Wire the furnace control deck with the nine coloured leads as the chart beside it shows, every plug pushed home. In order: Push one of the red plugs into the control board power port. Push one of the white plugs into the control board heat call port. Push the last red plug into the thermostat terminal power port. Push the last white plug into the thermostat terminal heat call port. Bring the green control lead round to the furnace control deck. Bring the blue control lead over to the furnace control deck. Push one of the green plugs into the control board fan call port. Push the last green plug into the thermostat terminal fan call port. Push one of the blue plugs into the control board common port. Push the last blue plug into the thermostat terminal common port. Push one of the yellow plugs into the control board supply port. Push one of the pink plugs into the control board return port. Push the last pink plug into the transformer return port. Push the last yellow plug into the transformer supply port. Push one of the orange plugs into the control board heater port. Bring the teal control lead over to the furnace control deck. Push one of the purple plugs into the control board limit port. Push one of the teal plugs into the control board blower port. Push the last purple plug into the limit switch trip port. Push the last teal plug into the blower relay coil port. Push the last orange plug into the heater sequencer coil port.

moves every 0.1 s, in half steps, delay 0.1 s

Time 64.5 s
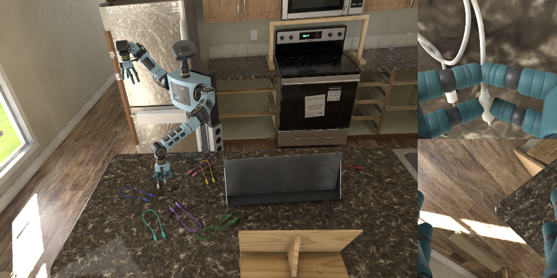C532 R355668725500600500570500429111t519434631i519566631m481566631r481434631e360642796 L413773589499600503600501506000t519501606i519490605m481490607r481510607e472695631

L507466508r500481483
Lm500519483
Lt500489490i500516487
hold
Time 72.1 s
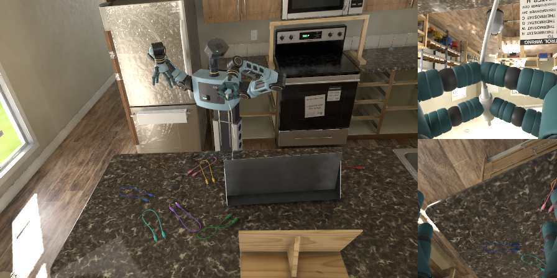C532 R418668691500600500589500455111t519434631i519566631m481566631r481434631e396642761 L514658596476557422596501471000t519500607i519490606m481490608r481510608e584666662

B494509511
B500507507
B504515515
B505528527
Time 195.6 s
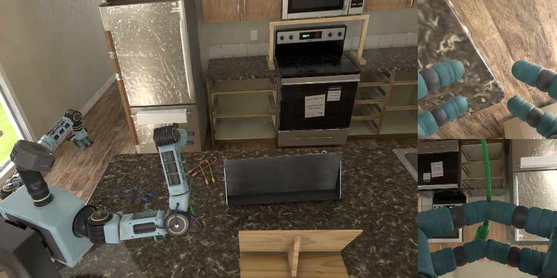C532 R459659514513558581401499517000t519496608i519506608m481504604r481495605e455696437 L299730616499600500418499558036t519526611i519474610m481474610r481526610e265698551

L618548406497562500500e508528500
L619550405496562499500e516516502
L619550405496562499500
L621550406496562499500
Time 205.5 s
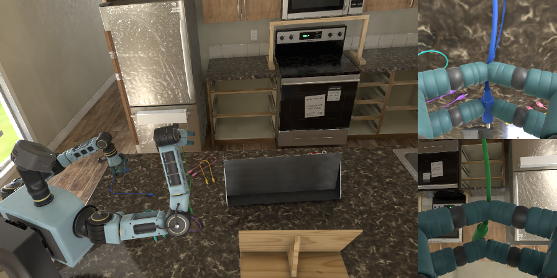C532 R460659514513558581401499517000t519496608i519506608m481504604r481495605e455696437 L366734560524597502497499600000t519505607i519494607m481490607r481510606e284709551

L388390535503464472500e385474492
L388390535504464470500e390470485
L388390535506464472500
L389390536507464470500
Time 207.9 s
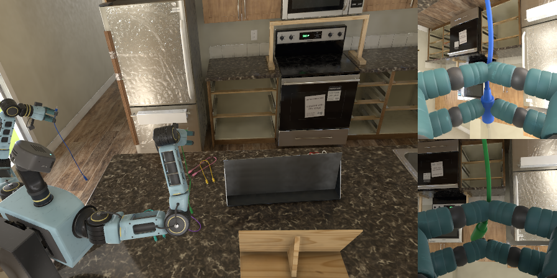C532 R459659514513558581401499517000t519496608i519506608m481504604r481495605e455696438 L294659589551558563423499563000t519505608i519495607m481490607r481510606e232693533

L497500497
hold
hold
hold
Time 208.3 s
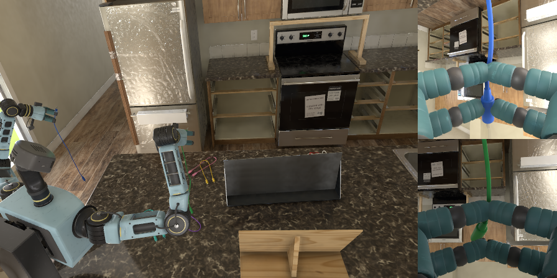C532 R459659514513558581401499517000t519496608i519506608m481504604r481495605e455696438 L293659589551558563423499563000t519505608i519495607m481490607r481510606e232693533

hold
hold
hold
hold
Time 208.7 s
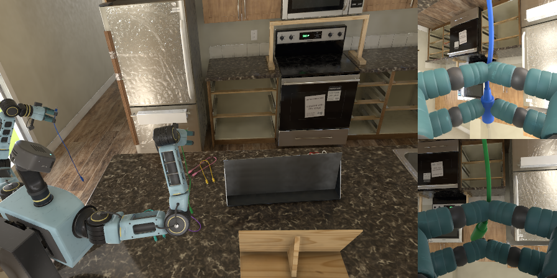C532 R459659514513558581401499517000t519496608i519506608m481504604r481495605e455696438 L293659589551558563423499563000t519505608i519495607m481490607r481510606e232693533

hold
hold
hold
hold
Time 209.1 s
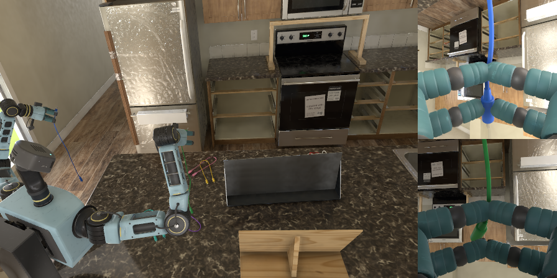C532 R459659514513558581401499517000t519496608i519506608m481504604r481495605e455696438 L293659589551558563423499563000t519505608i519495607m481490607r481510606e232693533

hold
hold
hold
hold
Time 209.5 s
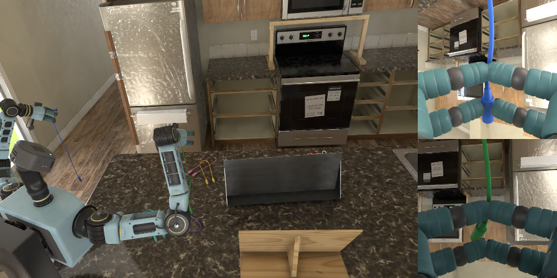C532 R459659514513558581401499517000t519496608i519506608m481504604r481495605e455696438 L293659589551558563423499563000t519505608i519495607m481490607r481510606e232693533

hold
hold
B499503496
B499507492
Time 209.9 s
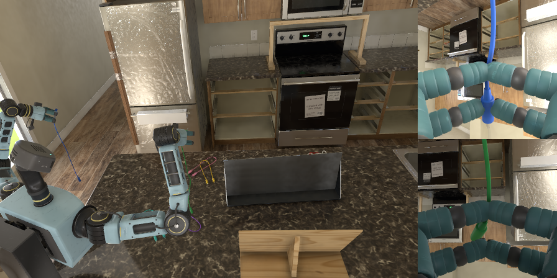C532 R459659514514558581401499517000t519496608i519506608m481504604r481495605e455696438 L293659589551558563423499564000t519505608i519495607m481490607r481510606e232693533

B499506493
hold
hold
L504498496 B500501499
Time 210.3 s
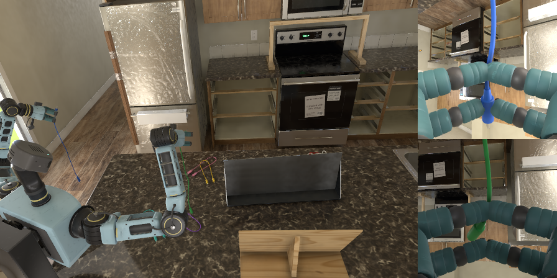C532 R458659513515558580402500519000t519496608i519506608m481504604r481495605e453696436 L293659590553558563424499565000t519505608i519495607m481490607r481510606e231693535

B500502498
B500503497
B499503496
B499504495
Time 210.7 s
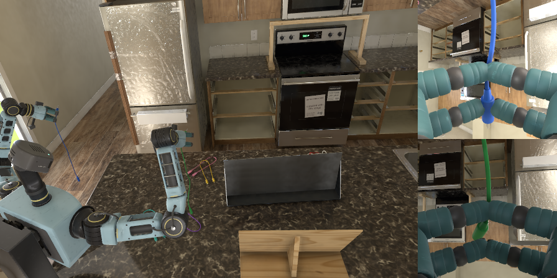C532 R458659512515558580402499519000t519496608i519506608m481504604r481495605e453696436 L294659590553558562424499565000t519505608i519495607m481490607r481510606e231693535

B499505495
Li500518482 B499505495
B499505494
B499506493
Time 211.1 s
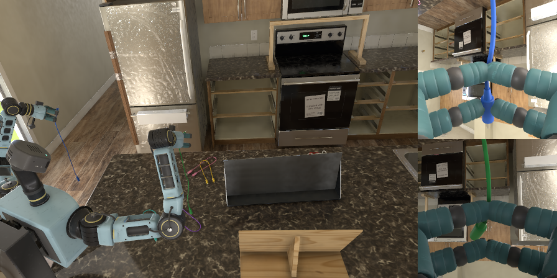C532 R457659510517558580402499521000t519496608i519506608m481504604r481495605e451696434 L294659591554558561425499566000t519505608i519495607m481490607r481510606e230693537

B499507492
B499507492
B499507491
B499508491
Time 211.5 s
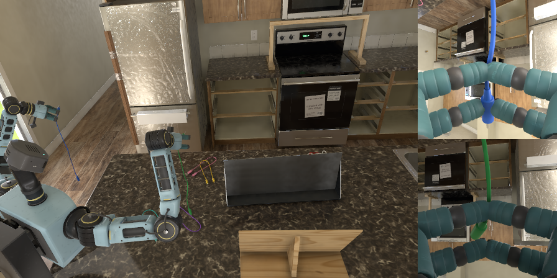C532 R456659508519558580403499523000t519496608i519506608m481504604r481495605e448696432 L295659593555558560427499568000t519505608i519495607m481490607r481510606e230693540

B499508490
B498509490
B498509490
B498509489
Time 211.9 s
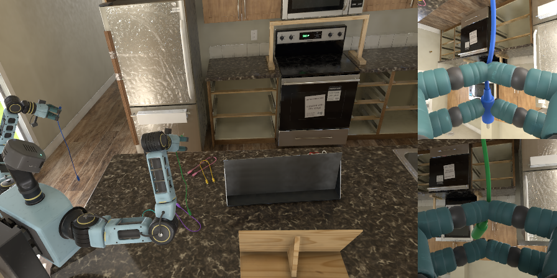C532 R454659505521558579403499526000t519496608i519506608m481504604r481495605e444696429 L296659595557558558429499570000t519505608i519495607m481490607r481510606e229693544

B498510489
B498510488
B499510488
B499510488
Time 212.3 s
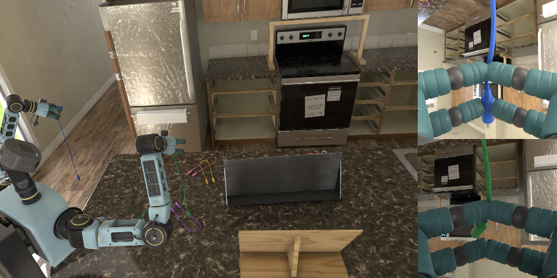C532 R452659501524558578404499530000t519496608i519506608m481504604r481495605e439696426 L297659597559558556432499573000t519505608i519495607m481490607r481510606e229693548

B498511488
B498511488
B498511488
B498511487
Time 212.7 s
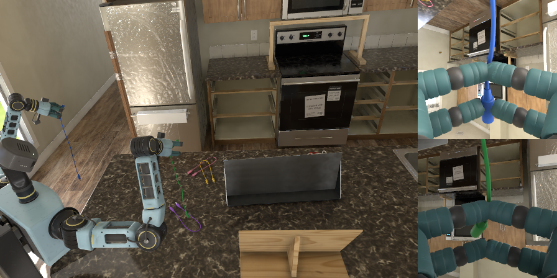C532 R450659498527558577406499533000t519496608i519506608m481504604r481495605e434696423 L298659599561558554434499575000t519505608i519495607m481490607r481510606e228693553

B498511487
B498510488
B498510488
B499511488
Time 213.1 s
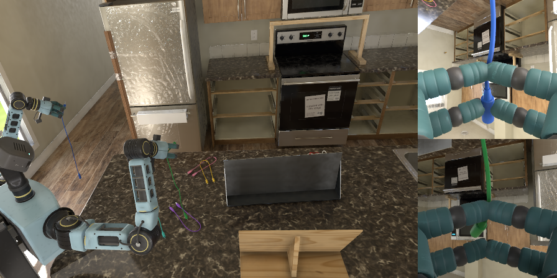C532 R447659495530558576407499537000t519496608i519506608m481504604r481495605e428696421 L299659601563558552437499578000t519505608i519495608m481490607r481510606e228693558

B499511488
B498510488
B498510488
B498510488
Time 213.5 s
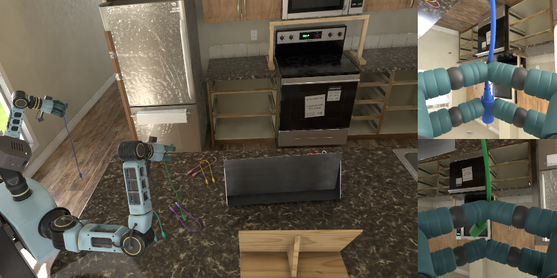C532 R444659492532558575408499540000t519496608i519506608m481504604r481495605e423696418 L301659603565558549440499580000t519505608i519495608m481490607r481510606e228693563

B498509489
B499509489
B499509490
B498509490
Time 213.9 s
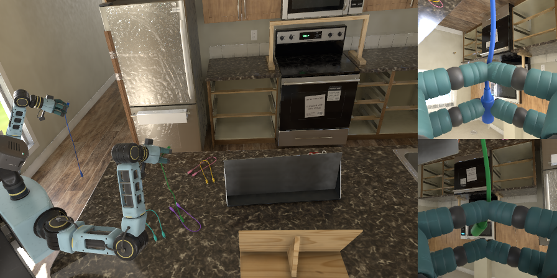C532 R442659488535558574410499543000t519496608i519506608m481504604r481495605e418696416 L302659605567558547443499582000t519505608i519495608m481490607r481510606e228693567

B498508491
B499508491
B499507492
B499507492
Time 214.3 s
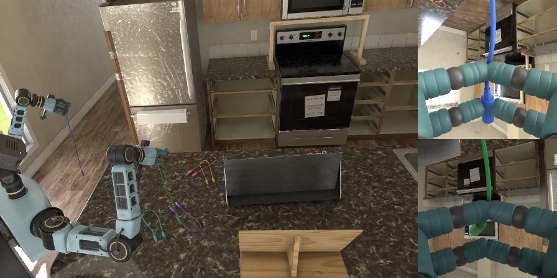C532 R439659486537558573411499546000t519496608i519506608m481504604r481495605e413696414 L303659607568558545445499584000t519505608i519495608m481490607r481510606e228693571

B499506492
B499506493
B499505494
B499505495
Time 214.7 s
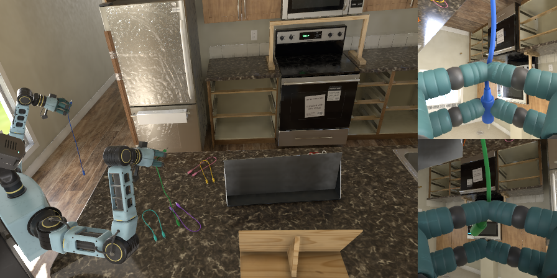C532 R438659484538558572412499548000t519496608i519506608m481504604r481495605e410696413 L305659608569558544447499585000t519505608i519495608m481490607r481510606e228693574

B499504495
B499504496
B500503497
B500502497
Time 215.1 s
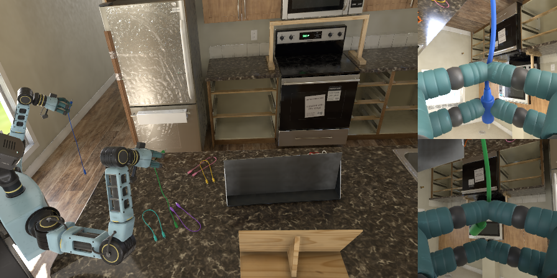C532 R437659483540558571413499549000t519496608i519506608m481504604r481495605e408696412 L305659608570558543448499586000t519505608i519494608m481490607r481510606e228693576

hold
B500501499
B500502499
B498508490
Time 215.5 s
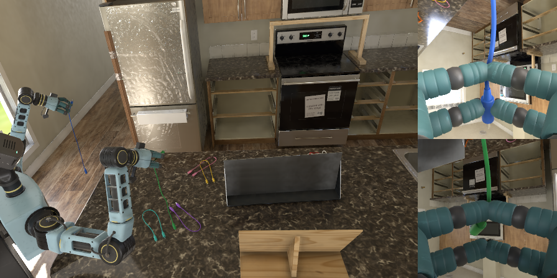C532 R437659483540558571413499549000t519496608i519506608m481504604r481495605e407696412 L305659609570558542449499586000t519505608i519494608m481490607r481510606e228693577

B496521475
B495535460
B495540454
B495536459
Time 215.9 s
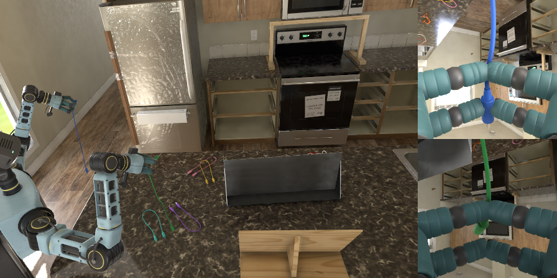C532 R430660475546558568418499557000t519496608i519506608m481504604r481495605e396696409 L310659612573558536456499590000t519505608i519494608m481490607r481510606e229693585

B496524473
L511498491500500500500
hold
B501500500
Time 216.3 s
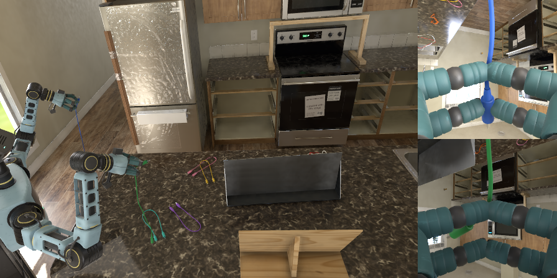C532 R422659473551558564422500562000t519496608i519506608m481504604r481495605e382697406 L311660618576558531462500593000t519505608i519494608m481490607r481510606e232693597

B501502498
B500503498
L484502510 B500504498
B501506497
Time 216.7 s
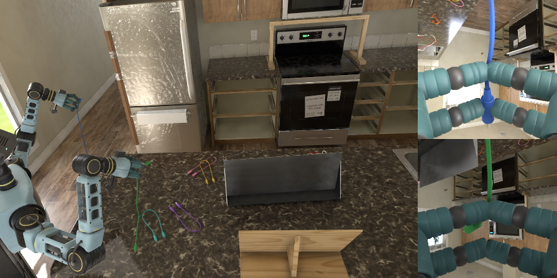C532 R423659471551558564422499562000t519496608i519506608m481504604r481495605e382696406 L313659617576558531463499593000t519505608i519494608m481490607r481510606e232693597

B501506495
B501506495
B501507495
B502508495
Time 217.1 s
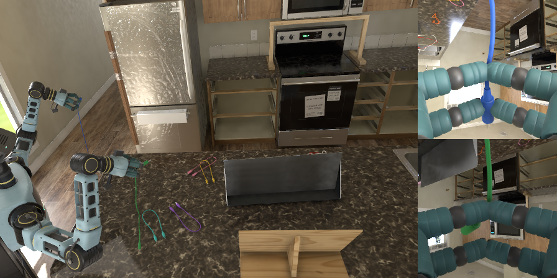C532 R422659472551558563423499563000t519496608i519506608m481504604r481495605e380696407 L314659619576558530464499593000t519505608i519494608m481490607r481510606e232693600

B502508494
B502509494
B501509493
B501509493
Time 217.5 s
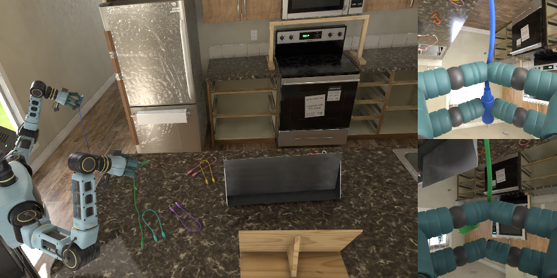C532 R420659473553558562424499565000t519496608i519506608m481504604r481495605e378696409 L315659622577558528466500594000t519505608i519494608m481490607r481510606e233693604

B502510493
B502511493
B502511492
B502510492
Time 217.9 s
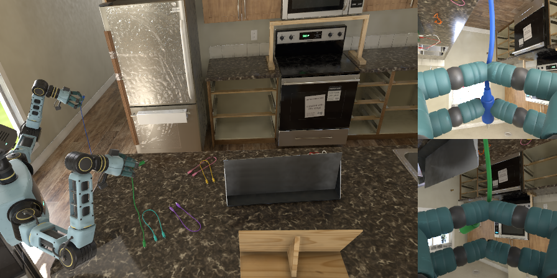C532 R418659473554558561425499566000t519496608i519506608m481504604r481495605e374696410 L316659624577558527468499595000t519505608i519494608m481490607r481510606e234693609

B502510493
B502511493
B502511492
B502510492
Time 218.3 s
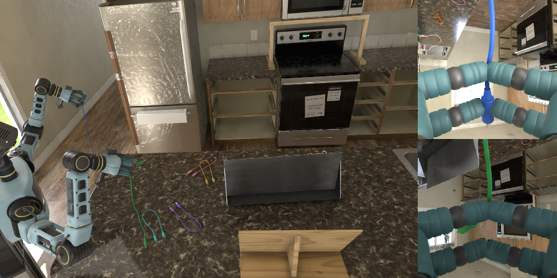C532 R415659474555558560427499568000t519496608i519506608m481504604r481495605e371696412 L317659627578558525470499595000t519505608i519494608m481490607r481510606e235693614

B502510493
B502510493
B501509493
B501509494
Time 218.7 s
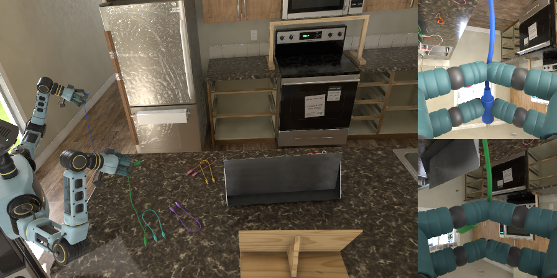C532 R413659475557558559428499570000t519496608i519506608m481504604r481495605e367696414 L319659631578558523472500596000t519505607i519494608m481490607r481510606e236693619

B502508494
B502508494
B501507495
B501507496
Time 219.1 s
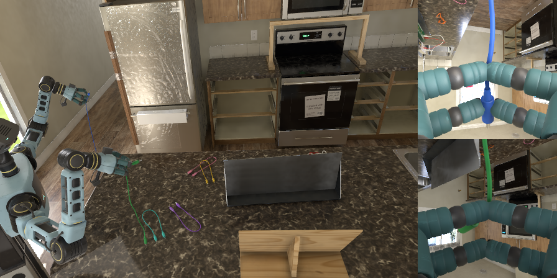C532 R412659476558558558430499571000t519496608i519506608m481504604r481495605e364696415 L320659633579558522474500597000t519505607i519494608m481490607r481510606e237693623

B501506496
B501505496
B501504497
B501504497
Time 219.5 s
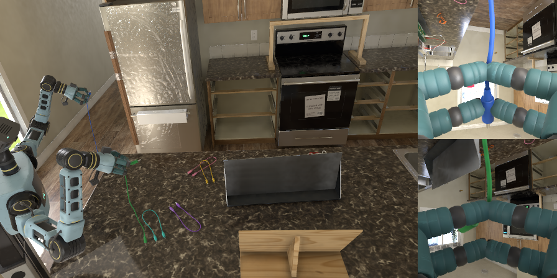C532 R411659476559558557431499572000t519496608i519506608m481504604r481495605e362696417 L321659635579558521475500597000t519505607i519494608m481490607r481510606e238693625

hold
B500502499
hold
hold
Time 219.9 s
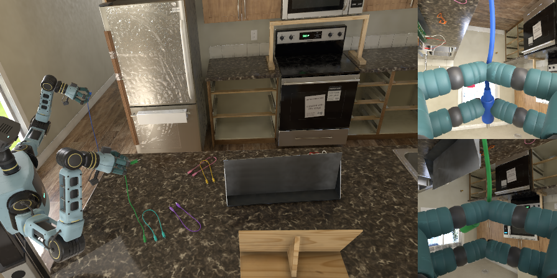C532 R410659477559558557431499572000t519496608i519506608m481504604r481495605e362696417 L321659635579558520476500597000t519505607i519494608m481490607r481510606e238693627

B500501499
B501503498
B501504497
B501505496
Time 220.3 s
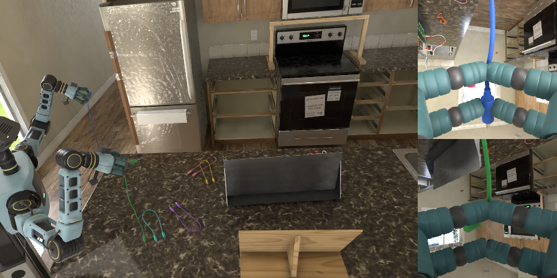C532 R410659476559558557431499573000t519496608i519506608m481504604r481495605e361696418 L322659636579558520476499597000t519505607i519494608m481490607r481510606e238693628

B501507495
B501508494
B502509493
B502510493
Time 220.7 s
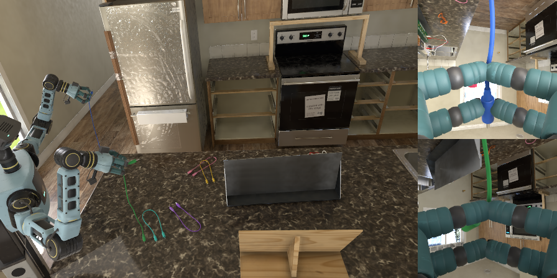C532 R408659477560558556432499574000t519496608i519506608m481504604r481495605e359696419 L323659638580558519478500597000t519505607i519494608m481490607r481510606e239693631

B502510493
B502510493
B502510493
B501510493
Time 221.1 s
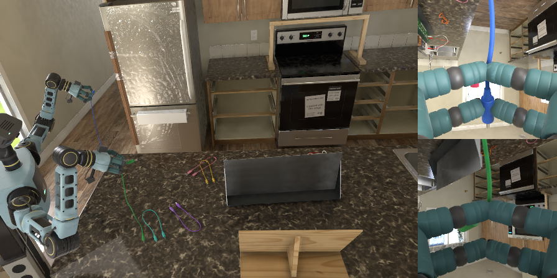C532 R407659479561558554434499575000t519496608i519506608m481504604r481495605e356696421 L324659641580558517480500598000t519505607i519494608m481490607r481510606e241693635

B501509493
B502508494
B502508495
B501507495
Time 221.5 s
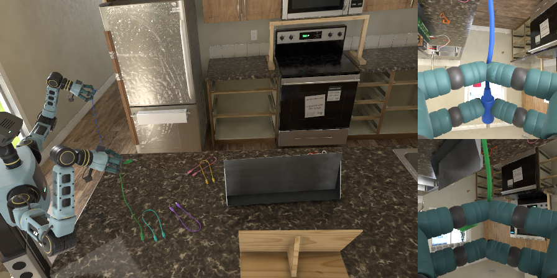C532 R405659479562558553435499576000t519496608i519506608m481504604r481495605e353696423 L326659643580558515482500598000t519505607i519494608m481490607r481510606e242693639

B501506496
B501504497
hold
B500501499
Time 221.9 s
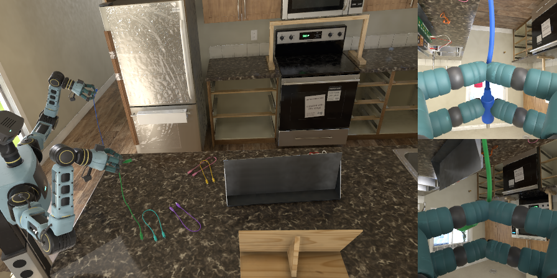C532 R404659480563558552436499577000t519496608i519506608m481504604r481495605e351696424 L327659645580558514483500598000t519505607i519494608m481490607r481510606e243693642

B500504497
B502510493
B503518488
B505526482
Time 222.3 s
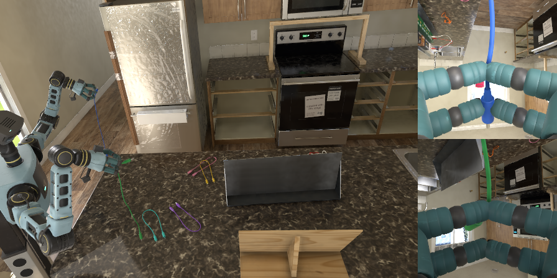C532 R403659479563557552437499578000t519496608i519506608m481504604r481495605e350696425 L328659645581558514484499599000t519505607i519494608m481490607r481510606e244693644

Lt500488490 B507533476
B508540471
B509546467
B511551463
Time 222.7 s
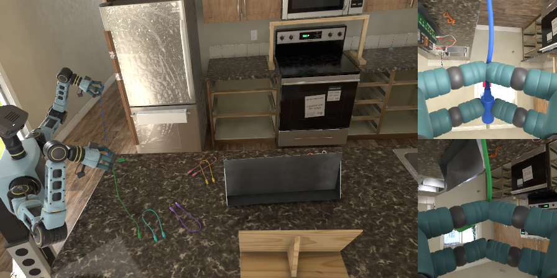C532 R396659485567558546444499583000t519496608i519506608m481504604r481495605e340696433 L335659656581558507492499600000t519505607i519494608m481490607r481510606e250693659

Lm500518484 B512556460
B513560457
B514562455
B514564454
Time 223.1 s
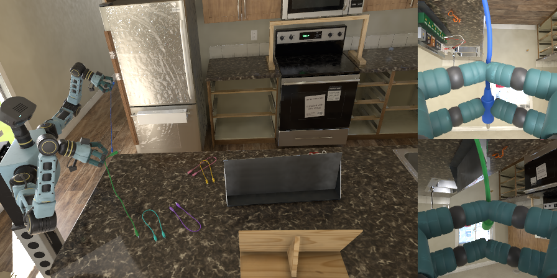C532 R387659492573558538455499589000t519496608i519506608m481504604r481495605e325696448 L347659670582558497504499600000t519505607i519494608m481491607r481510606e263693683

B514565453
B514565453
B514563454
B513561456
